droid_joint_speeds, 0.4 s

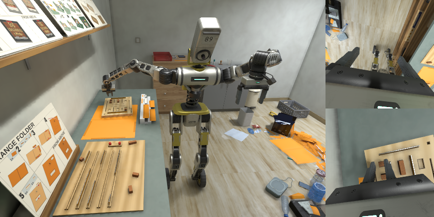R joints 81 137 -131 51 -86 57 92, -314 -699 926, -48 -6 -87, -12 99 0, 25. L joints 130 30 -110 81 -56 97 -133, 464 156 1226, 0 0 -100, 0 -100 0, 110. Torso joints 466. Base. Camera 1208 -337 1603, -87 7 -48, 8 100 2

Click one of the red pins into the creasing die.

[-0.15, 0.05, 0.05, 0.28, -0.04, -0.07, 0.13, 0.77, 0.00, 0.00, 0.00, 0.00, 0.00, 0.00, -0.01, 0.00, 0.000, 0.000, 0.000, 0.000]
